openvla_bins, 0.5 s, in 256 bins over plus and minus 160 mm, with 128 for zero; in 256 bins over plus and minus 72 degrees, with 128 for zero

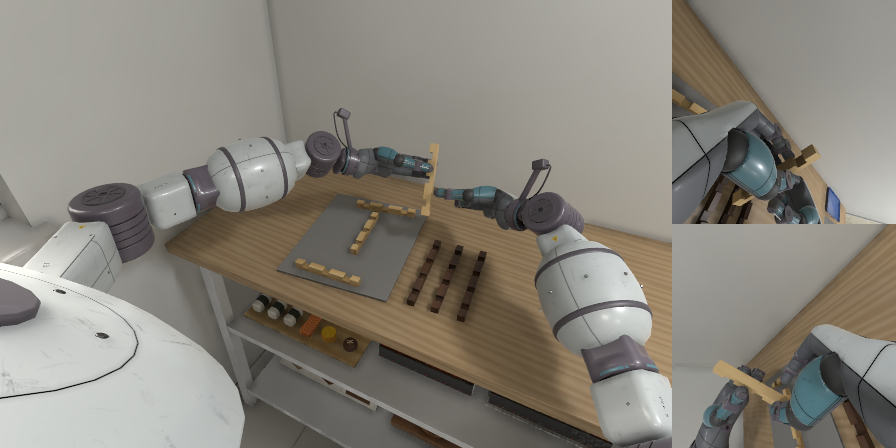R 249 -69 990, -91 -16 38, 39 -3 92, 16, tips 22 33 153, 23 83 155, 9 54 92. L 210 -130 1005, 91 22 -35, -36 1 -93, 11, tips 21 -42 153, 34 -73 155, 9 -74 154. Base. Camera 710, -6 -80 -60

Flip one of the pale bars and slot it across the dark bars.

113 125 133 128 130 127 4 128 132 128 129 122 128 128 128 128 128 128 128 128 128 128 0 128 128 128 128 128 128 128 128 128 128 128 128
